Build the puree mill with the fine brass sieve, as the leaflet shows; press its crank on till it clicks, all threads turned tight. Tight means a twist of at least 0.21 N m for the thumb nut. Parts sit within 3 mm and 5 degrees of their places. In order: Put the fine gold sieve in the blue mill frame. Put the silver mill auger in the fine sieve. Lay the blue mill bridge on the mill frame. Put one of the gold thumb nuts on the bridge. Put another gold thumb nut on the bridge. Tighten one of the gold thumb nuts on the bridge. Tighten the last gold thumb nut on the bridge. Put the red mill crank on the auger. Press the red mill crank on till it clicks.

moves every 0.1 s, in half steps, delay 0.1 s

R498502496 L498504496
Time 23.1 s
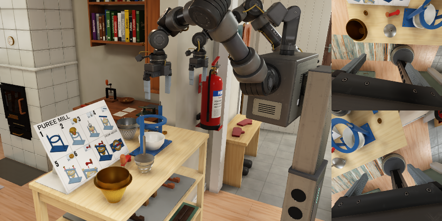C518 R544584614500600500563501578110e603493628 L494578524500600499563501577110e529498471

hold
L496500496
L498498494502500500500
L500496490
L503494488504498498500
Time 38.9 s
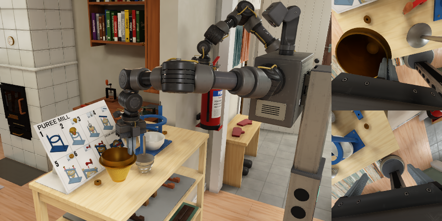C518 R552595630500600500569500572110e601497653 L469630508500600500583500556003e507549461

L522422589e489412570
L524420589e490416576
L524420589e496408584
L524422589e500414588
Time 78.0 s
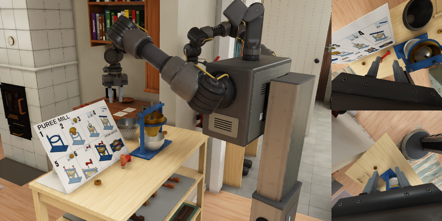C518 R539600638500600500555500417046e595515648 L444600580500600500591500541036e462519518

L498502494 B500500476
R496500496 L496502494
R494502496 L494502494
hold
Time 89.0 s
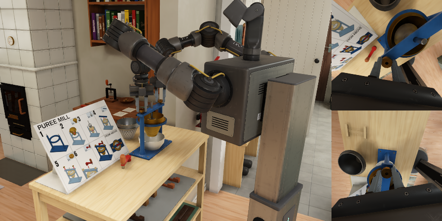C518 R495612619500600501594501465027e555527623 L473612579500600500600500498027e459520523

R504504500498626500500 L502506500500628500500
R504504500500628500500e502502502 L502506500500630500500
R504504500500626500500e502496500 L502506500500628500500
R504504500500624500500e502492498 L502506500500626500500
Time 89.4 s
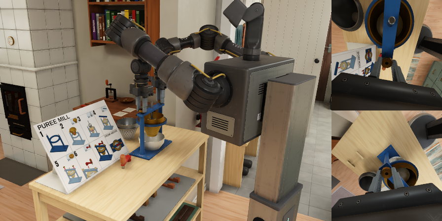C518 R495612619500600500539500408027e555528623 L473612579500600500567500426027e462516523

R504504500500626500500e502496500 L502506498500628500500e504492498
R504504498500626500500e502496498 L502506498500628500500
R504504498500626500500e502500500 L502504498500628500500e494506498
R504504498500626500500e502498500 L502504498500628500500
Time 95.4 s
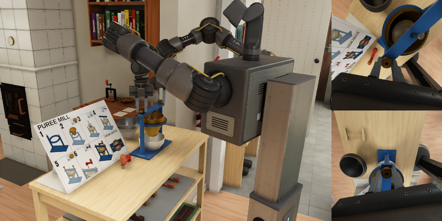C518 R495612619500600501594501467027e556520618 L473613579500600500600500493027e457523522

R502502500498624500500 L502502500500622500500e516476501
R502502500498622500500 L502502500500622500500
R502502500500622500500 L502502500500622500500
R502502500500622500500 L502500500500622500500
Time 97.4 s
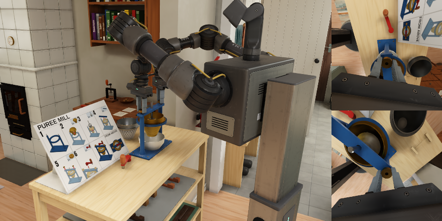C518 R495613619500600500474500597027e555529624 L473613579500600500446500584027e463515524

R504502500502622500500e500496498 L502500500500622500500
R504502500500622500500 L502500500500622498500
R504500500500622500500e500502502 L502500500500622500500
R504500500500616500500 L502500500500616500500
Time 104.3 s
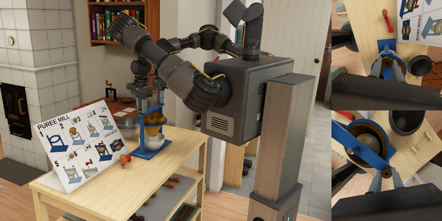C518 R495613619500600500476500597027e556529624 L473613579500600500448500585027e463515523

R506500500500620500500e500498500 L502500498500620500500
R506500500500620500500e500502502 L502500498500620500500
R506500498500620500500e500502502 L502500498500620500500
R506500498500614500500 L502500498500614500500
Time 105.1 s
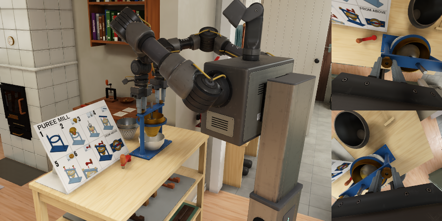C518 R495613619500600500578500563027e555531625 L473613579500600500555500584027e466512524

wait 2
R506500498500498500521 L502500500500498500521
R506502498500488500500 L502500500500488500500
R506502498500452500500e502482494 L502502500500452500500
R502502500500412500500 L502502498500414500500
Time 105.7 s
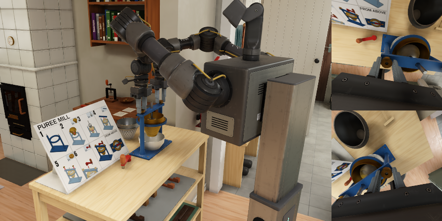C518 R495613619500600500575500566045e556530625 L473613579500600500551500586045e465512524

R498502500500386500500 L500504500500388500500
R498502500500380500500 L500504500500380500500
R498502500500380500500e501466480 L500504500500380500500
R500502500500380500500 L502502500500380500500
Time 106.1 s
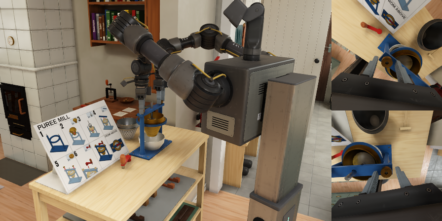C518 R495613619500600500523500597048e556527623 L473613579500600500492500600048e463515523

R502500500500380500500 L502500500500380500500
R502500500500382500500 L500500498500380500500
R500502498500382500500 L500502500500382500500
R500502500500380500500e500488490 L500502500500380500500e490512496
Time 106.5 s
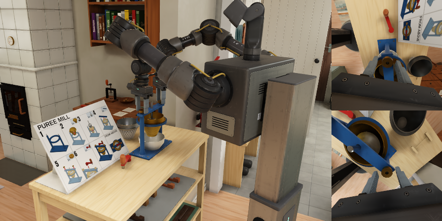C518 R495613619500600500447500585048e556522620 L473613579500600500424500565048e460519523

R500502500500380500500 L500504500500380500500
R500502500500380500500e502498500 L500502500500380500500
R500502500502380500500e502498500 L502502500500380500500
R500502500500380500500e502500502 L500502500500380500500
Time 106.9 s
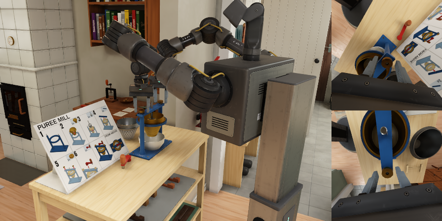C518 R495613619500600500401500513048e556521618 L473613579500600500402500483048e457524522

R500502500500380500500e502496500 L500502500500380500500e500502500
R500502500500380500500e502498500 L500502500500380500500e504494500
R500502500500380500500 L502502500500380500500
R502502500500380500500e502494498 L502502498500380500500e502496500
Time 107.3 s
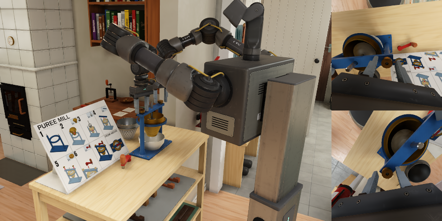C518 R495613619500600500414500448048e556521618 L473613579500600500434500425048e456525522

R500500500500380500500e502496500 L500502498500380500500e504492500
R500502500500380500500e504502506 L498502498498380500500
R500502500500380500500e502498500 L500502500498380500500e502498500
R500502500500380500500e502496500 L500502502500380500500e502496500
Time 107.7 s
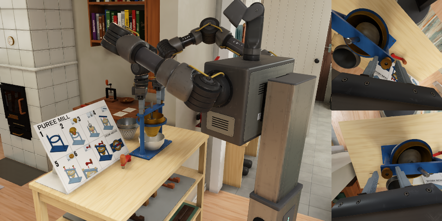C518 R495613619500600500485500401048e556521618 L473613578500600500516500401048e456525522

R500502500500378500500e502494498 L502502500500380500500
R500502498500378500500e502494498 L502500500500378500500e502496498
R502502498500380500500e502496498 L500502498500378500500e502494498
R500502500500380500500e502498500 L500502500500380500500
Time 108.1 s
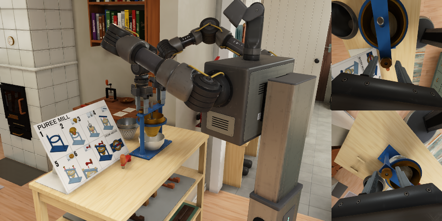C518 R495613619500600500560500420048e556520618 L473613579500600500581500442048e457525522

R502502502500380500500e502496498 L500502500500380500500e502496498
R500502500500388500470e500496498 L500502500500388500470e504492498
R500500500500426500500 L500502500500426500500
R500500500500476500500 L502502500500476500500
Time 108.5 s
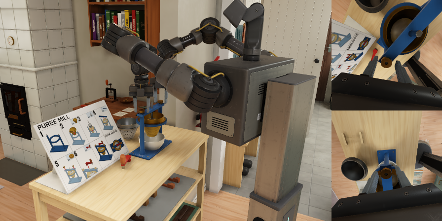C518 R495613619500600500598500482048e556520618 L473613579500600500599500513035e457524522

R500502500500538500500 L502502500500538500500
R502502498500586500500 L502502500500586500500
R504502498500614500500 L502502500500614500500e512476499
R504502498500622500500 L502502500500622500500
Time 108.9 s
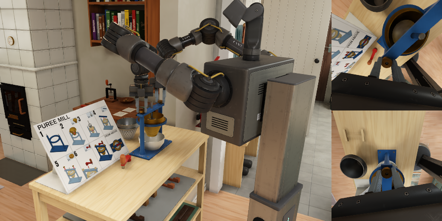C518 R495613619500600500590500456027e556523620 L473613579500600500599500485027e458523522

R504502498500620500500 L502502500500620500500
R504502498500622500500 L504500500500620500500e514476501
R504502498500622500500 L504500500500620500500
R504502498500622500500e502512508 L504500498500620500500
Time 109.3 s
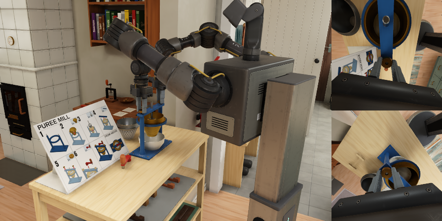C518 R495613619500600501533500406027e555528623 L473613579500600500559500420027e460519523

R504502498500622500500e502502502 L504500498500622500500
R504502500500622500500e502498500 L504500498500620500500
R504502500500622502500e502496500 L504500498500620500500
R504502500500622502500e502498502 L504500498500620500500e506490500
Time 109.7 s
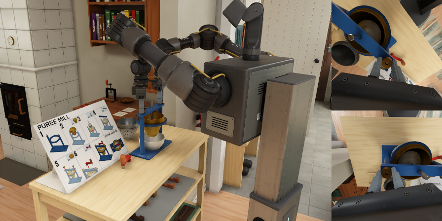C518 R495613619500600500456500410027e555529624 L473613579500600500485500401027e463515523

R504502500500620502500e500496500 L504500498500620500500
R504502500500622500500e502496500 L504500498500622500500e496502498
R504502500500620500500e502498500 L504500498500620500500
R504502500500620500500e502496500 L504500498500620500500e498502498
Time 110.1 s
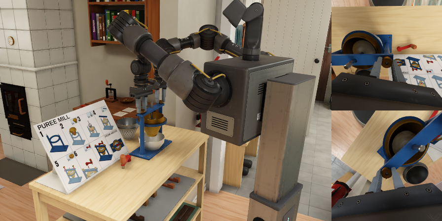C518 R495613619500600500405500467027e555529623 L473613579500600500420500440027e463515523

R504502500500622500500e502498500 L504500498500620500500
R504502500500622500500e504496502 L504500498500620500500e502494498
R504502500500622500500e504494500 L504500498500622500500e498500496
R504502500500620500500e504496500 L502500498500620500500
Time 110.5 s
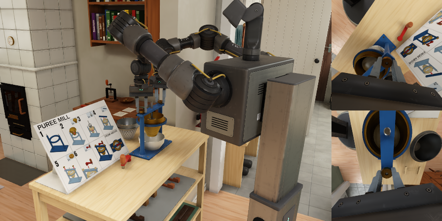C518 R495613619500600500410500544027e555528623 L473613579500600500401500514027e463515524

R504502500500620500500e504496500 L502500498500620500500e498500496
R504502500500622500500e502496502 L502500498500620500500e498498496
R506502500500620500500e502498502 L502500498500620500500
R506500500500622500500e504496502 L502500498500620500500e498498496
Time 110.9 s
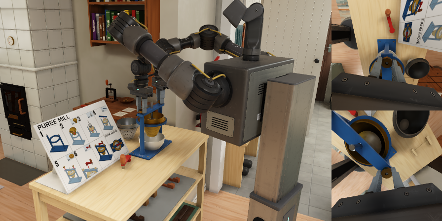C518 R495613619500600500467500594027e555528624 L473613579500600500440500580027e463515524

R506500500500622500500 L502500498500620500500
R506500500500622500500e500496500 L502500498500622500500
R506500500500622500500 L502500498500622500500
R504500498500612500500 L502500498500612500500
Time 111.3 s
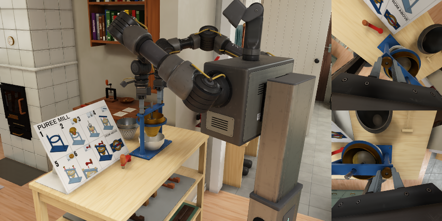C518 R495613619500600500543500590027e555529624 L473613579500600500514500599027e464514524

R504500498500578500500 L502500498500576500500
hold
L502500500500508500500
hold
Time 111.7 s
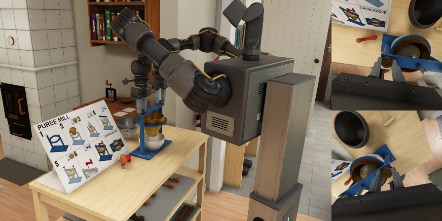C518 R495613619500600500578500563027e555532625 L473613579500600500554500584027e465512524

hold
R504502498500498500521 L502500500500498500521
R504502498500490500500e502488496 L502500500500490500500
R504502498500452500500e502480492 L502500500500454500500
R504500500500412500500 L502502498500414500500
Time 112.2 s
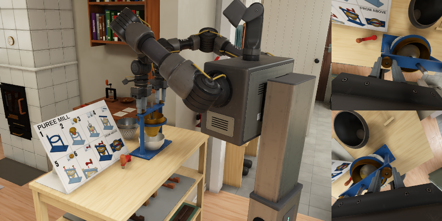C518 R495613619500600500575500566044e555530625 L473613579500600500551500586040e465513524

R500502500500388500500 L500504498500388500500
R498502500500380500500e503470484 L498504498500380500500
R498502500500380500500 L500502500500380500500
R502502500500380500500 L502502500500380500500
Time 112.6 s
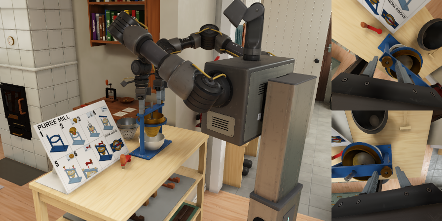C518 R495613619500600500514500599048e556526622 L473613579500600500483500599048e462517523

R502502498500380500500e501468480 L502502500500380500500
R502502500500380500500 L500502500500378500500
R500500500500380500500 L500502500500380500500
R500502500500380500500e502486490 L500502500500380500500e492512496
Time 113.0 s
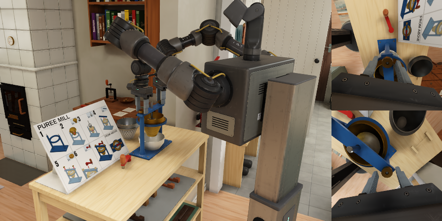C518 R495613619500600500440500580048e556521619 L473613579500600500418500557048e459521523

R500502500500380500500e502494496 L500502500500380500500
R500502500500382500500e502502502 L500502500500380500500
R500500500500380500500 L502502500500380500500
R500502500500380500500e500494496 L502502500500380500500
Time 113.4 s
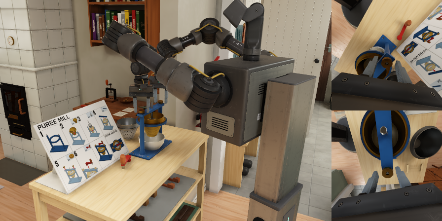C518 R495613619500600500401500515048e556521618 L473613578500600500401500483048e457524522

R500502500500380500500e502496500 L500502500500380500500e498502500
R500502500500378500500e502502506 L500502500500378500500e504494500
R500502500500378500500e502498500 L500502500498380500500
R502502500500380500500e502496500 L502502500498382500500e502496500
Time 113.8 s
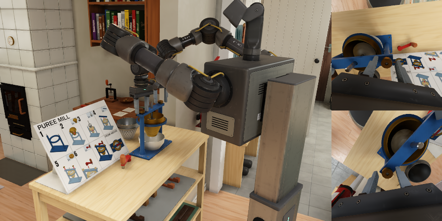C518 R495613619500600500420500440048e556521618 L473613579500600500442500418048e456525522

R502502500500380500500e502494498 L500502500500380500500e502494500
R500502500500380500500e502494498 L500502500500380500500
R500502500500380500500e502496498 L500502498500378500500e502496498
R500502498500380500500e502498500 L500502498500380500500e504494500
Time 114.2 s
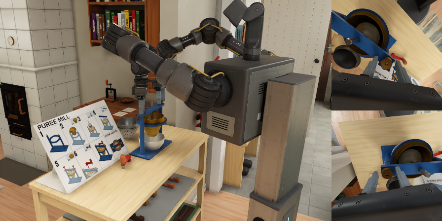C518 R495613619500600500485500401048e556520618 L473613579500600500516500401048e456525522

R500502500500380500500 L500502500500380500500
R500502500500386500470e502496498 L502502500500388500470e500500500
R500502500500424500500 L500502500500424500500
R500502498500476500500 L500502500500474500500
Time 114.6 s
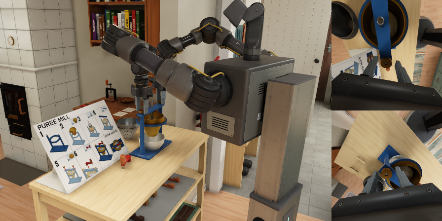C518 R495613619500600500557500418046e556520618 L473613578500600500579500439037e456525522

R500502500500540500500 L502502500500538500500
R502500498500588500500 L502502498500588500500e510480500
R502500498500616500500 L502502498500618500500
R502500498500624500500 L502502498500622500500
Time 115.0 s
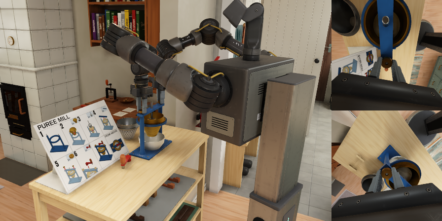C518 R495613619500600501531501405027e555523620 L473613579500600500559500419027e457523522

R502500498500626502500 L502502498500624500500e516474501
R502500500500624502500 L502500498500622500500
R502500500500622502500 L502500498500622500500
R502500500500622500500e502508506 L502500498500622500500
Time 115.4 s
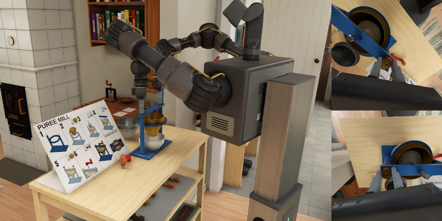C518 R495613619500600500462500408027e555527623 L473613579500600500493500400027e459520523

R502500500500624500500e502494498 L502500498500622500500
R502500502500624502500e502490498 L502500498500622500500
R502500502500624502500e502494500 L502500498500622500500
R504500502500622502500e504496500 L502500498500622500500e504488498
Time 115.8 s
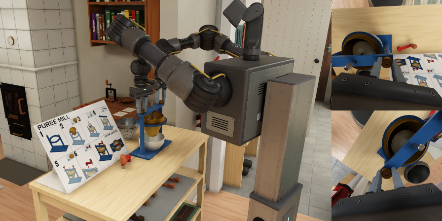C518 R495613619500600500407500463027e555529623 L473613579500600500424500435027e462517523

R504500502500622502500e504498504 L502500498500622500500
R504500502500624500500e504494502 L502500500500622500500e500498498
R504500502500624500500e502492498 L502500498500622500500
R506500502502616500500e502492498 L502500500500614500500e502494496
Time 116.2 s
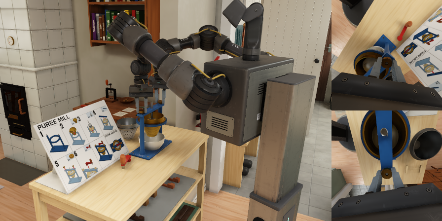C518 R495613619500600500413500550027e555529624 L473613579500600500402500518027e463515524

R506500502502580500500 L502500498500580500500
hold
R506500500500512500500
hold
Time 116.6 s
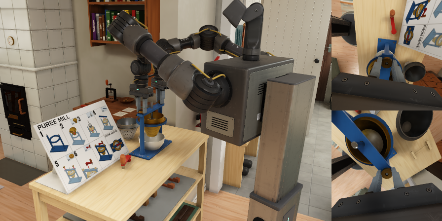C518 R494613619500600500442500582027e555529624 L473613579500600500418500557027e463515524

hold
R506500500500504498512 L504500500500504500512
hold
hold
